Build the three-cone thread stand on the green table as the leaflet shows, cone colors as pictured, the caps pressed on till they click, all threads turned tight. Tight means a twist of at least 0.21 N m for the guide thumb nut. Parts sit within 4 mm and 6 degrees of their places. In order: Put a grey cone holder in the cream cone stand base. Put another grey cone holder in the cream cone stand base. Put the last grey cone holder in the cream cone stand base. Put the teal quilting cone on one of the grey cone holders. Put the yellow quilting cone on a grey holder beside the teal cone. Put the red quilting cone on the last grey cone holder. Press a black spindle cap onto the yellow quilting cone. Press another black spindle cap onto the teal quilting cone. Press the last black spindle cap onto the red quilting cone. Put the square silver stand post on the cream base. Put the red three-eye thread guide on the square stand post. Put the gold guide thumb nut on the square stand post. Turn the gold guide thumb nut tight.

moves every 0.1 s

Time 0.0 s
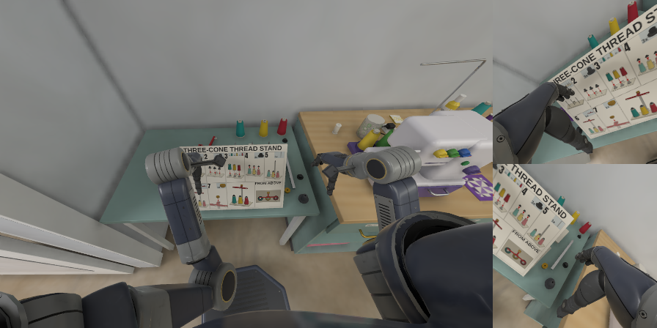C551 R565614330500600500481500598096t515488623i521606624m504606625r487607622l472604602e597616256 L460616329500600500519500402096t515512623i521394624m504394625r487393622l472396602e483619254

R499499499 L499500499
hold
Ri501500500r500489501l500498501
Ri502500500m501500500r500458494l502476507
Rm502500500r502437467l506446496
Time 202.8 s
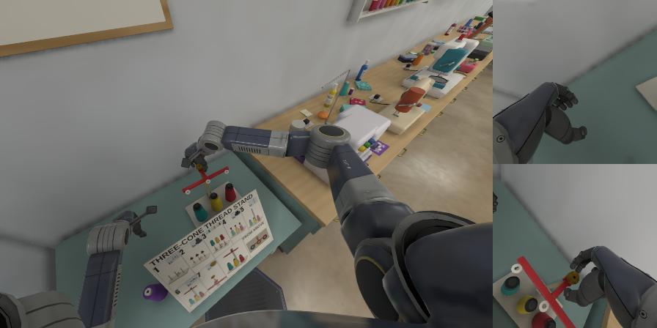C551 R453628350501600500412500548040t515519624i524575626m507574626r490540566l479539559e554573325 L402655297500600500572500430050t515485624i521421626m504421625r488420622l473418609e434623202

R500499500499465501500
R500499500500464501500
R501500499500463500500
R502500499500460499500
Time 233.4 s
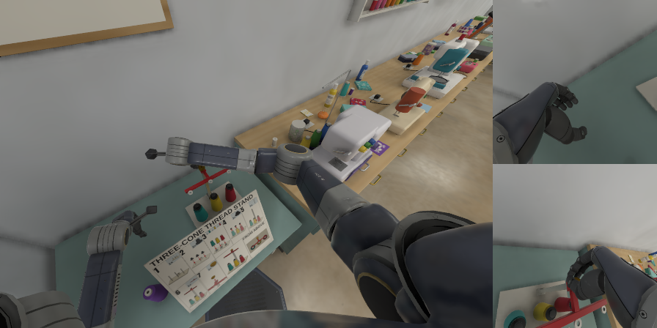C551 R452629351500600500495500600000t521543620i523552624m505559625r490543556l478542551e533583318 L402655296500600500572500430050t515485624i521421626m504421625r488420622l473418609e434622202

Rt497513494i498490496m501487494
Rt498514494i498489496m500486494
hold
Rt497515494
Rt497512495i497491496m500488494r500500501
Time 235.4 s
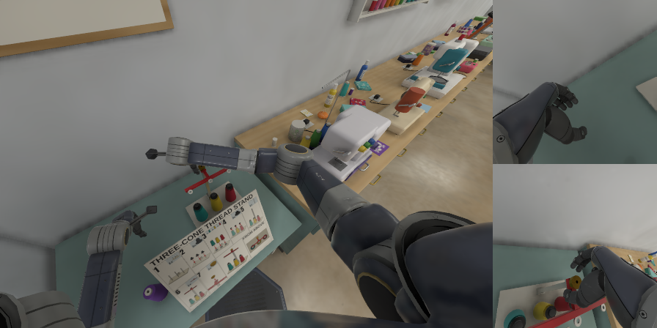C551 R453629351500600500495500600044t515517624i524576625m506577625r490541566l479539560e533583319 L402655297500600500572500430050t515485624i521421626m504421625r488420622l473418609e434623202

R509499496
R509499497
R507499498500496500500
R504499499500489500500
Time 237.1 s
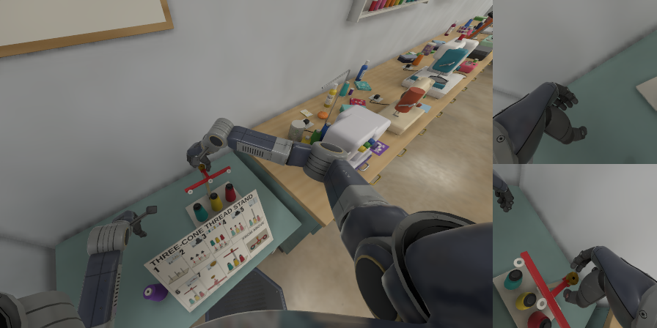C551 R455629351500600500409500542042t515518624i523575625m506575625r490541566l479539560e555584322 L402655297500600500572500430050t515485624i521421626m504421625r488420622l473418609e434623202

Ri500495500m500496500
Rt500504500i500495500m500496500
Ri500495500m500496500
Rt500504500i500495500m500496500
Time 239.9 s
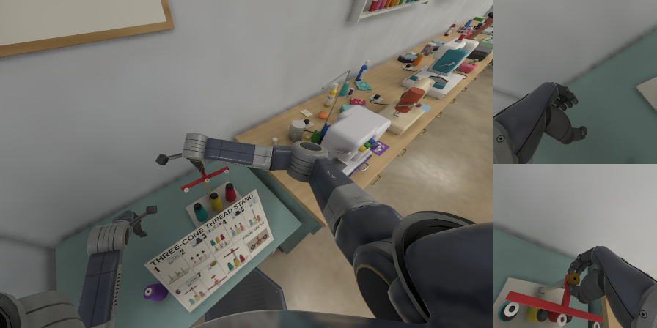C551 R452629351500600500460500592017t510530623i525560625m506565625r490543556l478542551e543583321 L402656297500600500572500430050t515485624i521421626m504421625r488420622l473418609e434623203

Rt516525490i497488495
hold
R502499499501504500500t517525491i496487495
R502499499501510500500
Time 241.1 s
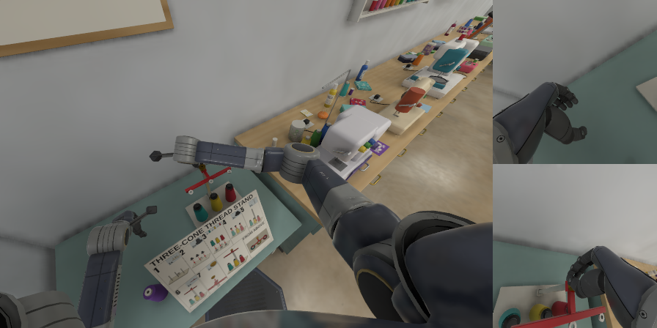C551 R453629352499600501482499598000t523545620i522554625m506557624r490543556l478542551e537583320 L402655297500600500572500430050t515485624i521421626m504421625r488420622l473418609e434622202

Ri498488495m499490496
Ri499487495m499490496
Rt496515493
hold
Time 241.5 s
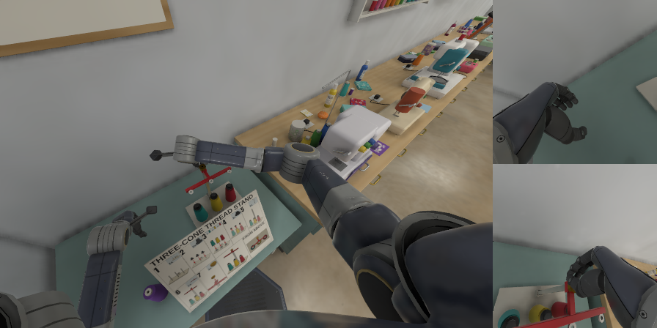C551 R453628353499600501482499598000t523545621i525554625m506555624r490543556l478542551e537583320 L402655297500600500572500430050t515485624i521421626m504421625r488420622l473418609e434622202

R502499499500500500500t496516493i496487495m500490496
hold
Ri496486494m499491495
Rt496516493i497484494m499491495
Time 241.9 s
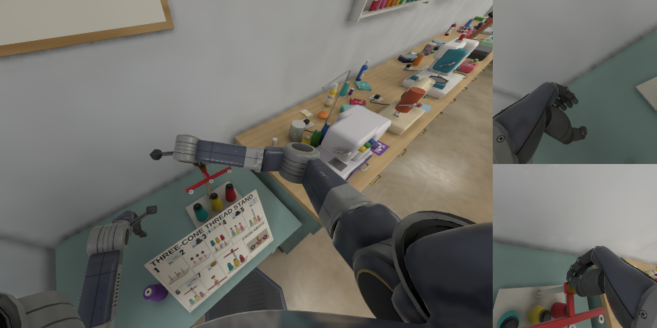C551 R453628353499600501483499599000t523546621i524555626m506553624r490543556l478542551e537583320 L402656297500600500572500430050t515485624i521421626m504421625r488420622l473418609e434622202

hold
Rt496513494i496487495m500493496r500500501l500500501
Rt494499499i496499498m500503499r500498503l501499504
Rt492482502i498512500m500512501r500499505l501498506
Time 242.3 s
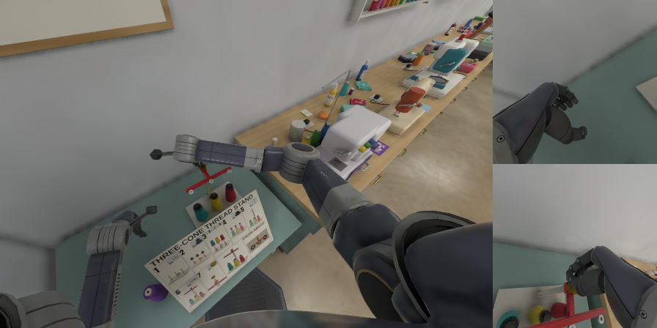C551 R453628353499600501483499599000t522546621i525555626m506554623r490542557l478542552e537583320 L402656297500600500572500430050t515485624i521421626m504421625r488420622l473418609e434622202

Rt492476503i500516500m500516502r500498505l501498506
Rt492474504i501514500m500514502r500499503l500499502
Rt492478503i499507500r500500502l500500502
Rt491477502r500500502l500500502
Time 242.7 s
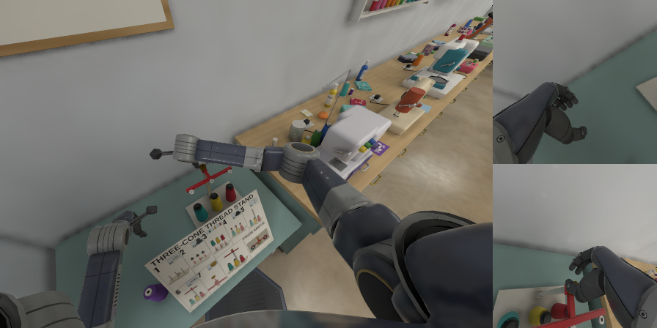C551 R453628353499600502483498599021t520534622i525571626m506571625r490541562l479540557e537583320 L402656297500600500572500430050t515485624i521421626m504421625r488420622l473418609e435622202

Rt490477502
Rt489476502r500500502
Rt489476502r500500502l500499501
Rt489476502
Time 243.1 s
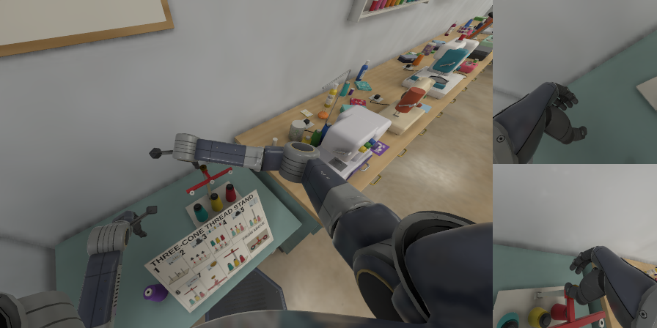C551 R453627354499600502483498599028t518528623i524571626m506571625r490541565l478539559e537582320 L402656296500600500572500430050t515485624i521421626m504421625r488420622l473418609e434622202

Rt489477501
Rt489477501
Rt489478500
hold
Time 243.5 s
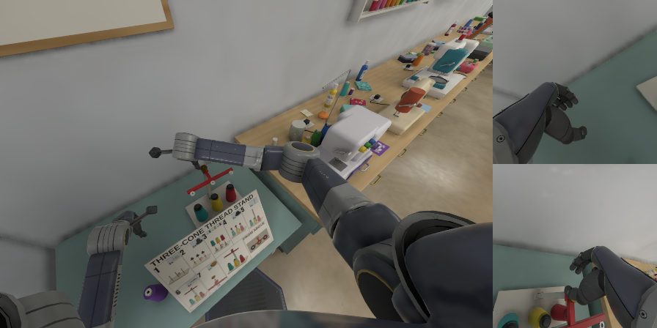C551 R452627354499600501483499599036t516520625i524571626m506571625r490541566l478539560e537582320 L402656297500600500572500430050t515485624i521421626m504421625r488420622l473418609e435622202

hold
Rt504509500
Rt508516501
Rt507515500
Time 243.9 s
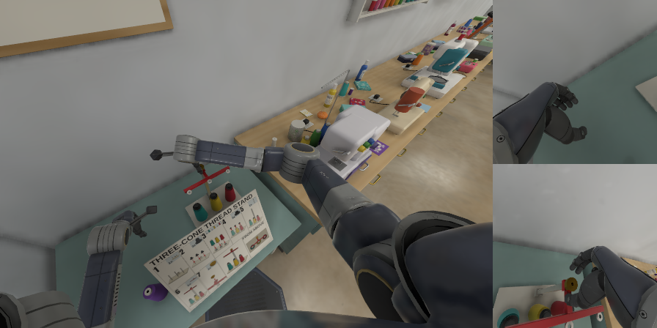C551 R453628353499600501483499598042t511514625i524571626m506571625r490541566l478539560e537583320 L402655297500600500572500430050t515485624i521421626m504421625r488420622l473418609e434623203

Rt504509500
hold
hold
hold
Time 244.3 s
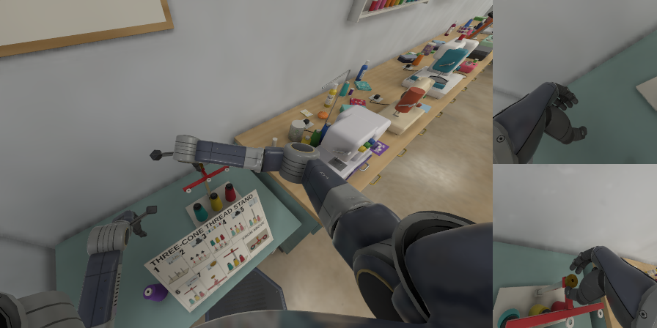C551 R453628353500600501482499598033t515523625i524571626m506571625r490541566l478539560e537583320 L402655297500600500572500430050t515485624i521421626m504421625r488420622l473418609e434623202

R502500496t500504500i500494500m500496500
R502501493t500506500i500493500m500495500
R501501495500499500500i500493500m500495500
Rt500506500i500493500m500495500
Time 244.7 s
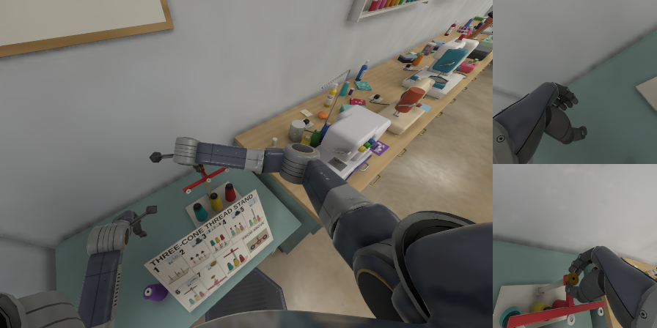C551 R453629351500600501482499598023t515528625i524565626m506567625r490541566l478539560e537584320 L402655297500600500572500430050t515485624i521421626m504421625r488420622l473418609e434623202

Rt500501500i500493500m500495500
R502499499t500503499i500497499m500499500
R501500499t501508497i499497498m500498498r500500499l501501498
R500500498t501511497r500500497
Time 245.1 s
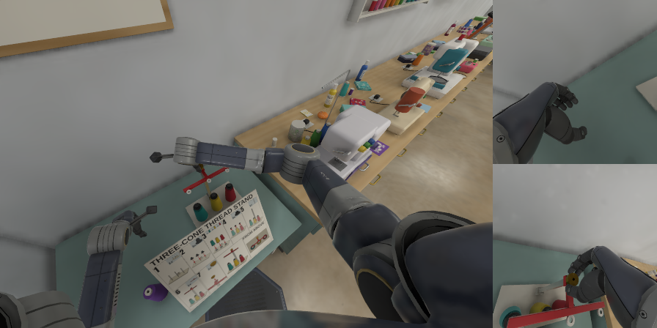C551 R453629351500600501481499598021t515528625i524562626m506565625r490541565l479539559e537584320 L402655297500600500572500430050t515485624i521421626m504421625r488420622l473418609e434623202

R500500497500495500500i499496499m500497499l501500497
R500500497500489500500i499495499m500496499r500500497l500500497
R501499498500485500500r500500497
R501500499500484500500r500500497l500500498
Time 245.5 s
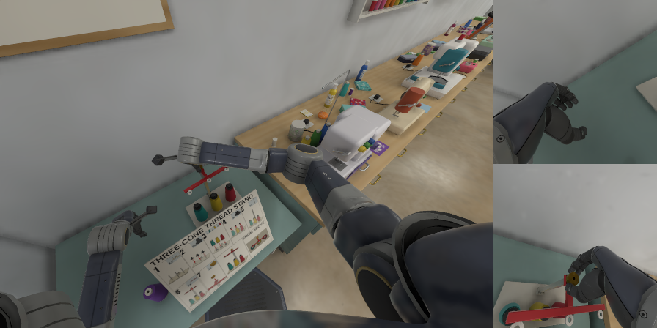C551 R452629351500600501467499595020t516529624i524563626m506565625r490541561l479539556e540584321 L402655297500600500572500430050t515485624i521421626m504421625r488420622l473418609e434623203

R501500499500484500500r500500497l500501498
R501499498500485501500e513499502
R501499499500491501500
Rt497508498i500494498r499501499l500501498
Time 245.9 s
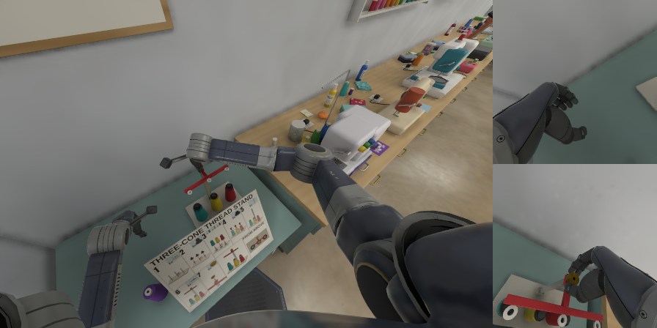C551 R452629351499600501449499586020t518529624i524563626m506564625r490541559l479540554e545584321 L402655297500600500572500430050t515485624i521421626m504421625r488420622l473418609e434623202

hold
hold
Rt498504499i499497499m500499499l501500500
Rt501500500i499500500m500499500r501499500l500500501
Rt500498500i499502500m500501500
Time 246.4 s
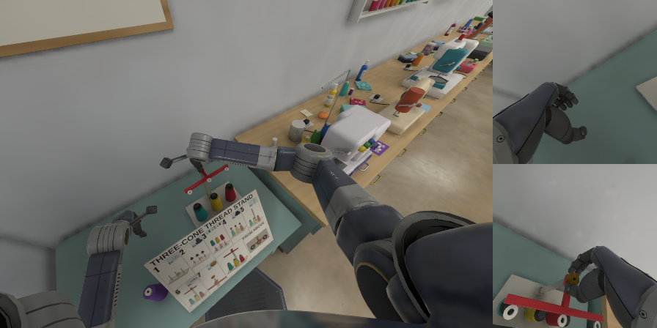C551 R452629351499600501449499586020t518528624i524563626m506565625r490541558l478541552e545584321 L402655297500600500572500430050t515485624i521421626m504421625r488420622l473418609e434623202

Rt500497500i500503500m500503500
Rt500497500i500504500m500504500
Rt499494500i500509500m500507500r500500502l500500501
Rt498496500m500505500l500500502
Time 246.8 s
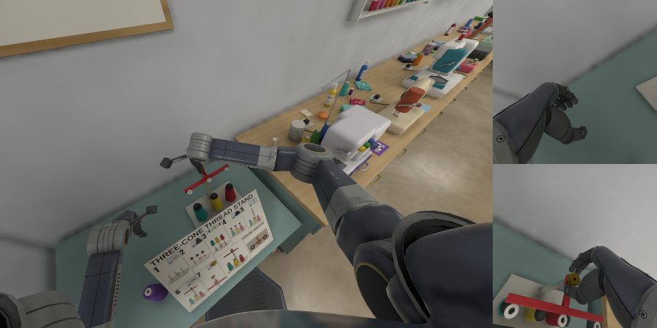C551 R452629351499600501449499586030t518524624i524568626m506570625r491540559l478541553e545584321 L402655297500600500572500430050t515485624i521421626m504421625r488420622l473418609e434623202

Rt498497500i500504500r499501504l501498503
Rr499500504l501498503
Rl500499502
Rt499500500r500500502l500500502
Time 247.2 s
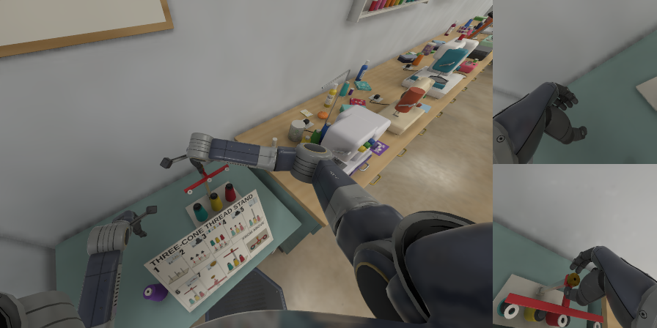C551 R452629351499600501449499586036t516521624i524573626m506573625r490540564l478539557e545584321 L402655297500600500572500430050t515485624i521421626m504421625r488420622l473418609e434623202

Rr500500502
Rr500500502l501500502
hold
Rr500500501
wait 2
Rt500493500i500507500m500507500
hold
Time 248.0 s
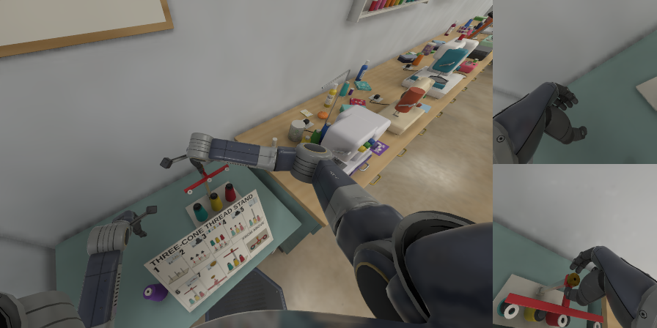C551 R452629351499600501449499586039t515520625i524574626m506574625r490540566l479539559e545584321 L402655297500600500572500430050t515485624i521421626m504421625r488420622l473418609e434623202

hold
hold
hold
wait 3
R502494499
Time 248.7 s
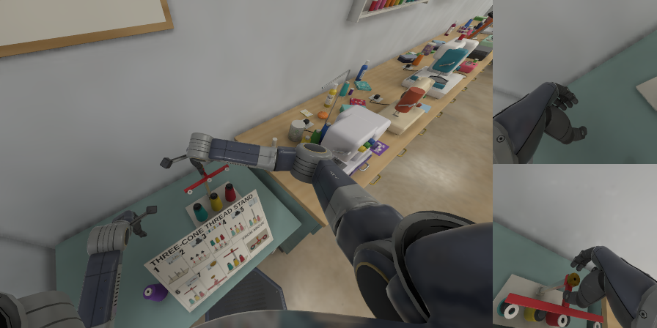C551 R452629351499600501449499586050t515515624i524579626m506579625r490540566l479539559e545584321 L402655297500600500572500430050t515485624i521421626m504421625r488420622l473418609e434623202

R502486499
R501480499
R501477499
R509475499500501500500
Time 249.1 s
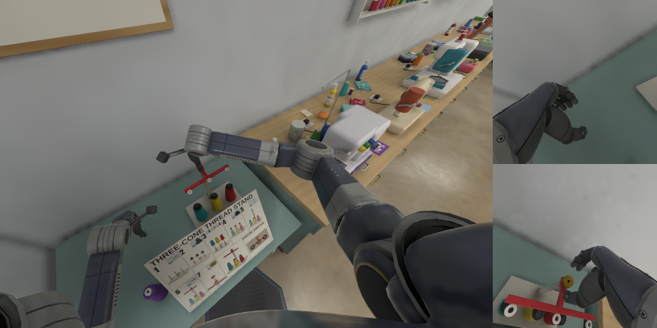C551 R452621351499600501449499586050t515515624i524579626m506579625r490540566l479539559e545581322 L402655297500600500572500430050t515485624i521421626m504421625r488420622l473418609e434623202

R523475499500502500500e516489505
R534477499500503499500e526491504
R540479498499503499500e530495501
R541479498499502500500e532496499
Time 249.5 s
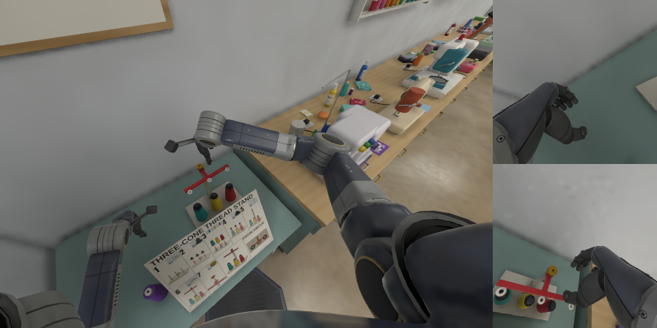C551 R465611351500600501453499588050t515515624i524579626m506579625r490540566l479539559e555578324 L402655297500600500572500430050t515485624i521421626m504421625r488420622l473418609e434623202

R539481498499502500500e532496498
R533488498
R524498499499502499500
R513503499
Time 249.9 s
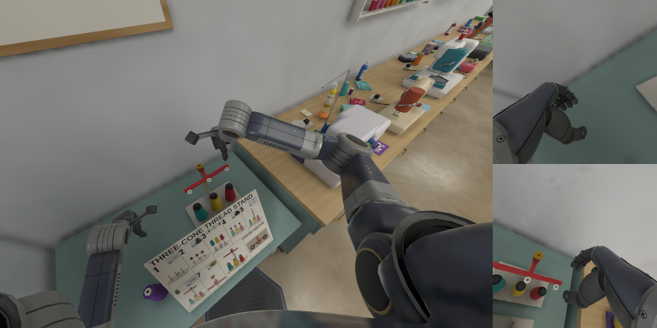C551 R479606351500600500455500589050t515515624i524579626m506579625r490540566l479539559e567577323 L402655297500600500572500430050t515485624i521421626m504421625r488420622l473418609e434623203

R505502499500501500500
hold
hold
hold
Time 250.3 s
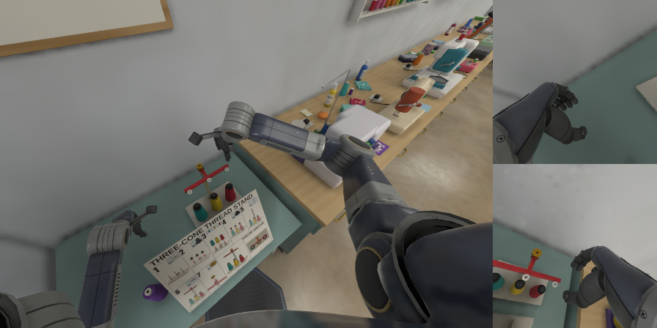C551 R481607350500600500456500590050t515515624i524579626m506579625r490540566l479539559e568578322 L402655297500600500572500430050t515485624i521421626m504421625r488420622l473418609e434623203

hold
hold
hold
hold
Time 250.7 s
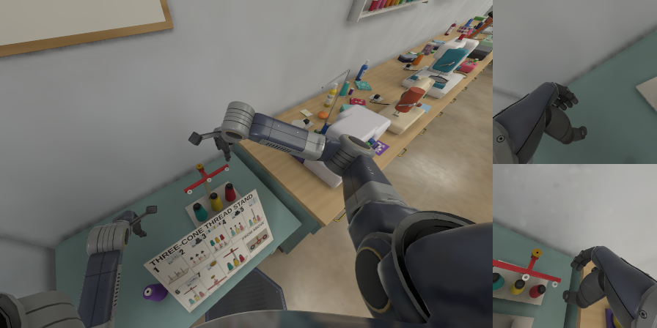C551 R480607351500600500456500590050t515515624i524579626m506579625r490540566l479539559e568578322 L402655297500600500572500430050t515485624i521421626m504421625r488420622l473418609e434623203

hold
hold
hold
hold
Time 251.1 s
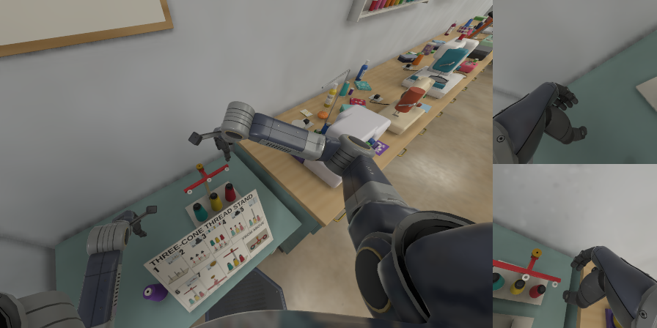C551 R480607351500600500456500590050t515515624i524579626m506579625r490540566l479539559e568578322 L402655297500600500572500430050t515485624i521421626m504421625r488420622l473418609e434623203

done
